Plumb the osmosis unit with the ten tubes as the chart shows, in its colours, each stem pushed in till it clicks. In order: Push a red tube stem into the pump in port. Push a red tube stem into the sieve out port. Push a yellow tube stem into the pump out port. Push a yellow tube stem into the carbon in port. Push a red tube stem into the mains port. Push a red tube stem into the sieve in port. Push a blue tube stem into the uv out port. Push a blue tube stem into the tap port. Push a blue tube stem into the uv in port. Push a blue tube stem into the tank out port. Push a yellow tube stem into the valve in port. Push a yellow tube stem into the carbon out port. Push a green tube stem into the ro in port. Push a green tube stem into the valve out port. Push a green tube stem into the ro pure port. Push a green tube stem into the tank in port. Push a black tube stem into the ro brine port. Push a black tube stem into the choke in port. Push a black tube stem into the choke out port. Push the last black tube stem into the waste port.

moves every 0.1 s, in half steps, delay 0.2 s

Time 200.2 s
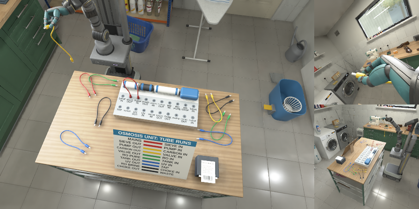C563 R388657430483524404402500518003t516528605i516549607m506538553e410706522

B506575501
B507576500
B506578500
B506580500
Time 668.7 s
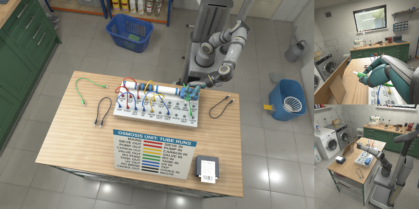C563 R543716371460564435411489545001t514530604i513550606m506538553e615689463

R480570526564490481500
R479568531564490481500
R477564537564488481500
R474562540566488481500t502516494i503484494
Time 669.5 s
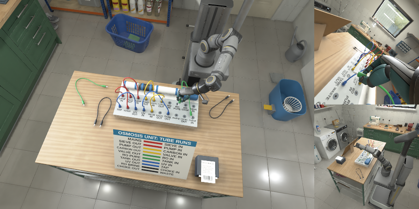C563 R537742384483599500404483521002t514529604i513550605m506538553e605695450

R470560548564490481500
R472562546566490481500
R476568541566490481500
R477572537563490483500
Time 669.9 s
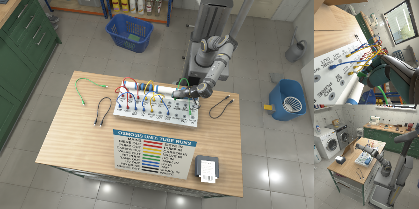C563 R532752393493592538401489509003t514529605i514550605m506538553e600701443

R482576528556490485500
R488576521543492487500
R492568512529494492500
R496558505
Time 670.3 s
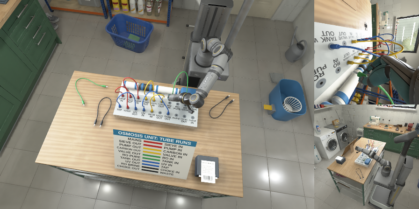C563 R529764401498573569400498500003t514529605i514550605m506538553e595712435

R498542501
hold
hold
hold
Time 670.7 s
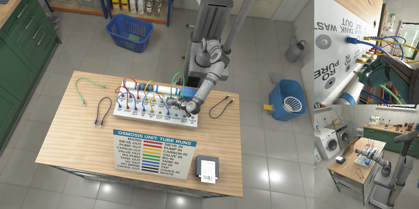C563 R528774402499566575400500498003t514529605i514550605m506538553e594717432

hold
hold
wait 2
Re491494504
Re479488507
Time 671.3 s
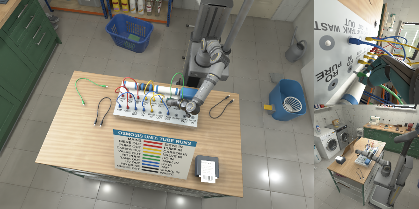C563 R528774402499566575400500498003t514529605i514550605m506538553e595717432

Re468482512
Re463482512
R500500500e463484512
Re468488510
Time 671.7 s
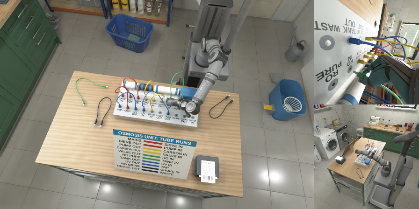C563 R528774402499566575400500498003t514529605i514550605m506538553e590714434

hold
hold
hold
hold
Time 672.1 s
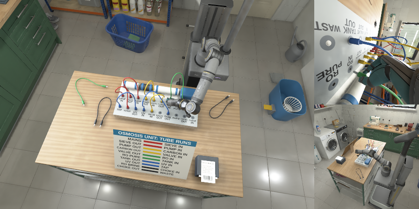C563 R528774402499566575400500498003t514529605i514550605m506538553e586713435

hold
R499502496
R500504492
R500506492
R499506496
R498506499
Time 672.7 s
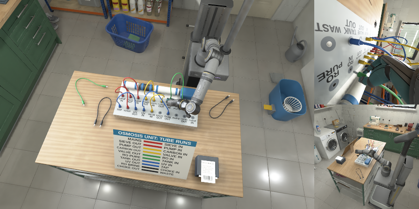C563 R528775401499566575400500498003t514529605i514550605m506538553e586714435

R498506501
R498506501
R498506501
R499506502
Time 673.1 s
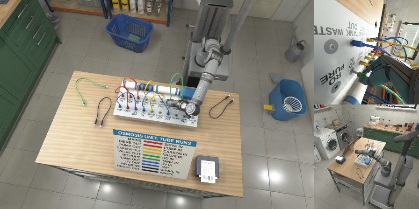C563 R528776401499566575400500498003t514529605i514550605m506538553e586714434

R499504502
R500506500
hold
R500504500t500512496i501490497
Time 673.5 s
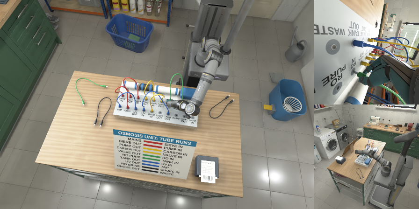C563 R528777401499566575400500498003t514529605i514550605m506538553e586715434

hold
hold
hold
hold
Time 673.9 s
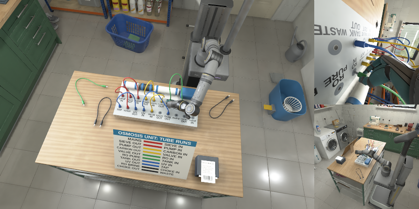C563 R528778401499566575400500498002t514529605i513551605m506538553e586715434

hold
R498500499496500499500
R498500499479500500500t501514495i502487496
R497500497463500500500
R498502499465500500500i502486495
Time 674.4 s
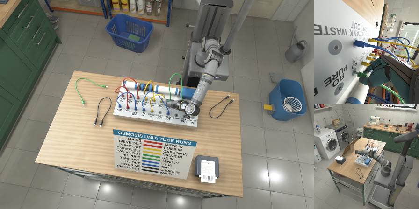C563 R528778401499567574400500498002t514529604i513551606m506538553e586714435

R500504500
R500510500
R498512499t503517494i503483494
R498516499t504520492i504480492
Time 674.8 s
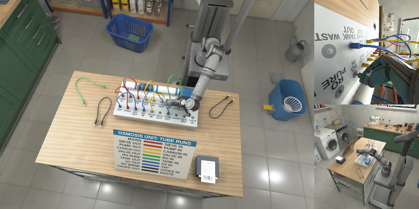C563 R528778400499579561400500498002t512530604i513551606m506538553e587708438

R500516500t504522490i504478490
R502518501t505525488i505475488
R502520501t505527487i505473486
R504524501t506527486i506471485
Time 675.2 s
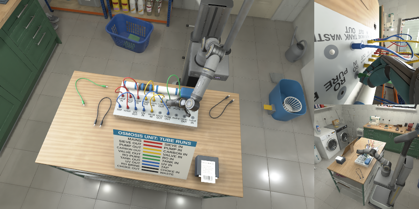C563 R528780400499579561400500498001t512531604i513551606m506538553e587708438

R503526503
R503526505t506526487
R500526506
hold
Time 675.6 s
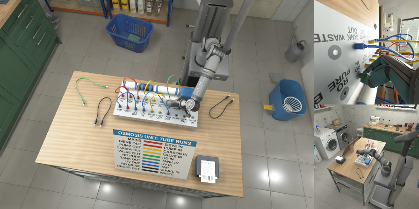C563 R528781400498579561400499498000t511531603i513551606m506538553e587709437

R499520504
hold
hold
R499510504
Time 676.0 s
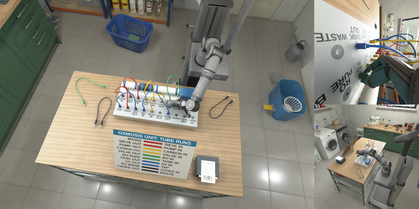C563 R528782400498579561400499498000t509532603i513551606m506538553e587710437

R498504501
hold
hold
hold
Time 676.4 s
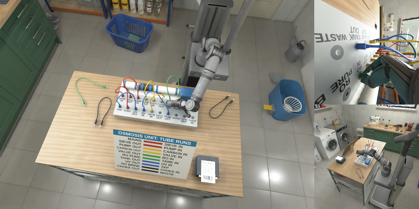C563 R528782400498579561400499498000t510531603i513551606m506538553e587709437

Rt503514495i503484494
Rt499500500i500499500
Rt500499500i500501500
R499506504t501499500i500501500
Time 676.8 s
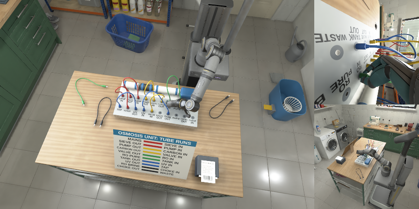C563 R528782400498579561400499498002t509530604i513551606m506538553e587709437

Rt501499500i500502500
Rt501498500i500502500
Rt501491500i499508499m500499503
Rt502490500i500510499m500498504
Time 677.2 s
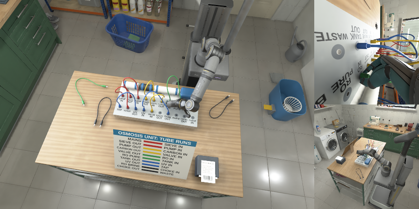C563 R528782400499579562400500498005t510528604i513554606m506538553e587709437

Rm500499506
Ri500502500m500500505
R499494498498500499500i500498500m500500505
R499482496496498499500
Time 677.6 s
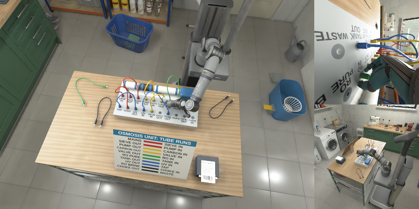C563 R528783400499579562400500498018t512519604i513563605m506536559e587709437

R502466492492494498500t501500501
R509452490488490499500
R520438487481488495500
R535428487470488489500
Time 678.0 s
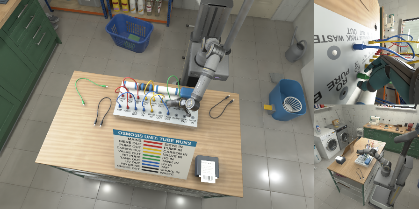C563 R528778399498581558400501495018t512518604i513560605m506536562e587706439

R549426489459486482500
R560430492452486478500
R568440496451484476500
R576450497451486476500
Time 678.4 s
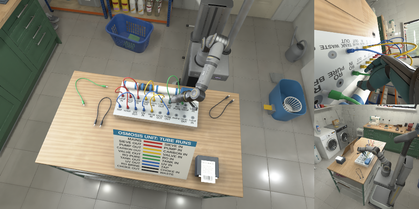C563 R536766396501592539401507486017t513518605i513560605m506536562e590693452

R584464497453486476500
R596480498455486477500
R599496501458488478500
R597508503464488481500
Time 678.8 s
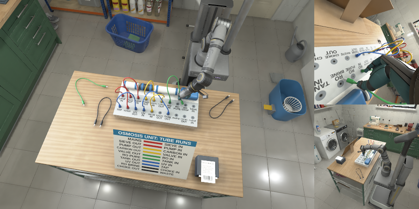C563 R551759395513599511405515474017t513518605i513560605m506536562e593683470

R580514502469492483500
R562514501477492487500
R542510499484496489500
hold
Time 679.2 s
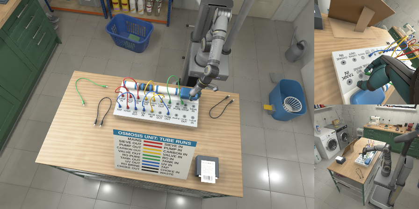C563 R567761395523597492408518465017t513518605i513560605m506536562e594680481

hold
hold
hold
hold
B500499500
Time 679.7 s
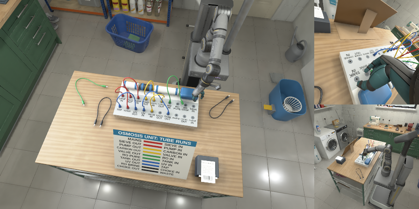C563 R570761395525596489409520463017t513518605i513560605m506536562e594680483

B500490500
B499475500
B498459500
R491500502498500499500 B498450501
B499449501
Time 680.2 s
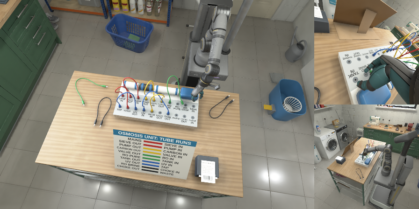C563 R564761396525596489409519463017t513518605i513560605m506536562e586680484

B499457501
B499472500
hold
hold
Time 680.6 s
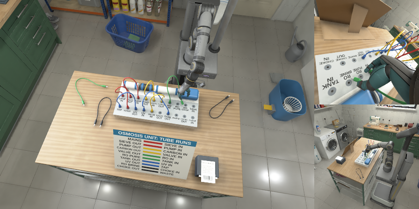C563 R545762399525596488409519463017t513518605i513560605m506536562e569680488

hold
hold
hold
R502536492
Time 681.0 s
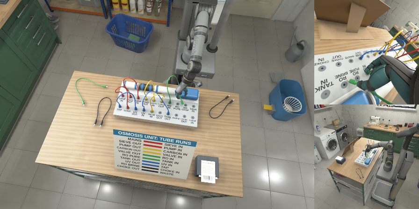C563 R545761400525596488409519463017t513518605i513560605m506536562e569680488

R508568486
R512584487
R512570493
R508548502
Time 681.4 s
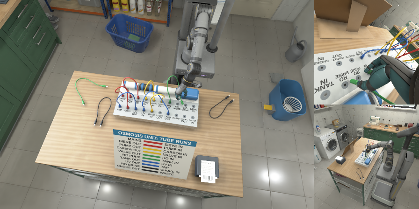C563 R545769398525596489409519463017t513518605i513560605m506536562e569681482

R502534507
R497520510
R497514510
hold
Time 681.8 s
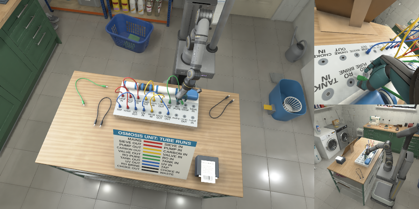C563 R547777399525596489409519463017t513518605i513560605m506536562e570682479

hold
hold
Rt500504500i500498500
Rt500506500i500496500
Ri500496500
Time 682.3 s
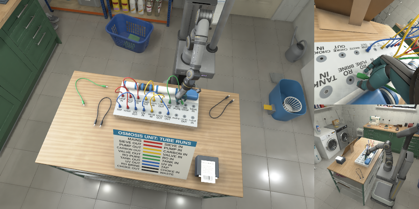C563 R547779400525596488409519463016t513519605i513560605m506536562e570682479

Rt500505500i500496500
Rt500505500i500496500
Rt500505500i500496500
Rt500505500i500496500
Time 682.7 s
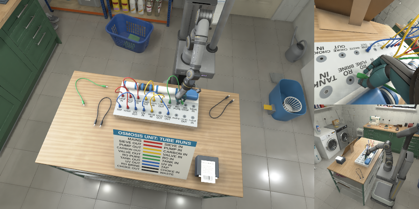C563 R547779400525596488409519463007t513526605i513555605m506536562e570682479

Rt500505500i500496500
Rt500501500i500499500
Rt501509496i502491497
Rt502517493i503483494m500500498
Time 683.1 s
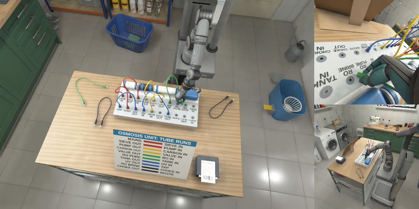C563 R547779400525596488409519463003t513529605i513553606m506536562e570682479

Rt503523490i504479491m500500497
R499500502t502521491
Rt502522491i504479491m500500497
hold
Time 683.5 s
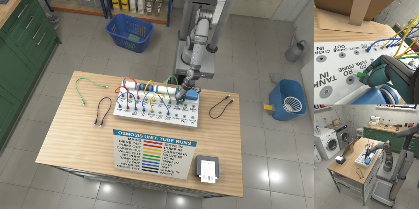C563 R547779400525596488409519463000t513531604i513551605m506536559e570682479

R498500499m500500497
hold
R498490491505498505500
R499472481511496512500m500500498
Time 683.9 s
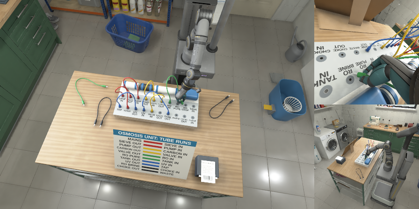C563 R547779400525596488409519463000t513531604i513551605m506536556e570682479

R496446463523494521500
R489426445531492530500
R477414429538490536500m500501498
R461416418541490539500
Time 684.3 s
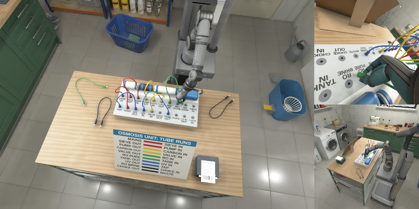C563 R546771395514599500408513462000t513531604i513551605m506536554e571683475

R444426418542490537500
R429438420542492537500
R410460435539496530500
R394490455535502524500
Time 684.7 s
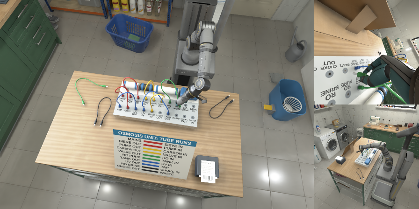C563 R537757382492596525409503458001t513531604i513551605m506537553e572691459

R388524478534508518500
R398554500538510519500
R424572512541512518500
R453576520541512518500
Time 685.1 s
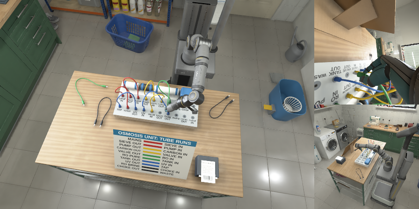C563 R518759377481586547408500462001t513531604i513551605m506537553e567706443

R476568520532510513500
R491556518521506508500
R496538513
R498520506
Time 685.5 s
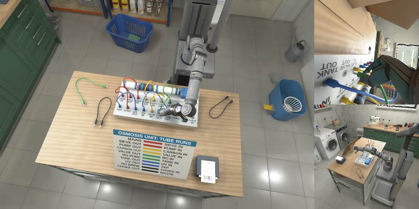C563 R512771381478573565405500468001t513531604i513551605m506537553e565720436

R499506502
hold
hold
hold
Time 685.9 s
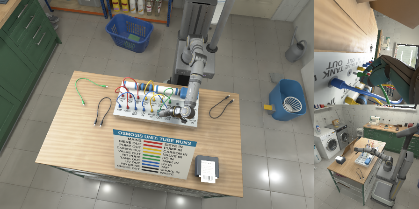C563 R512773381477572566405500468001t513531604i513551605m506537553e565721436

hold
hold
R502504501
R504506501
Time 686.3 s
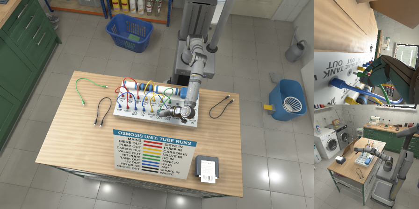C563 R512773381477572566405500468001t513531604i513551605m506537553e565721436

R504508501
R500506500
R498506501
R496506501
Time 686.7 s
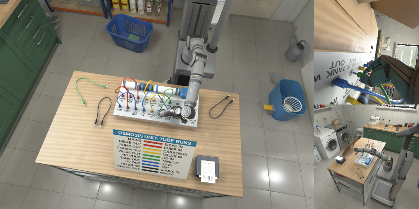C563 R512775382477572566405500468001t513531604i513551605m506537553e565721436

R498506501
R498506501
hold
R498504501
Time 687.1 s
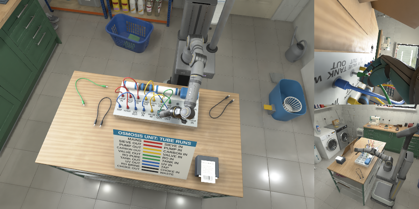C563 R512776382477572566405500468001t513531604i513551605m506537553e565721435

R498504501
R498506501
hold
hold
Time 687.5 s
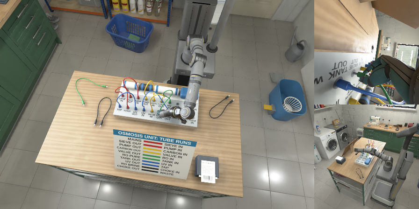C563 R512777382477572566405500468001t513531604i513551605m506537553e565721435

hold
hold
hold
Rt504521491m500501500
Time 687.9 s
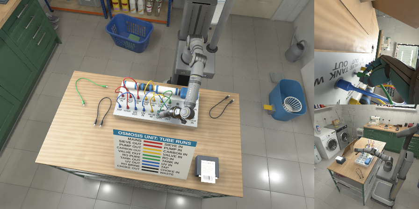C563 R512777382477572566405500468001t513531604i513551605m506537553e565721435

R500500500498500499500t504525488i505475488
R499500502488500497500t504527487i505474487
R499502504481500495500
R498504506483500493500
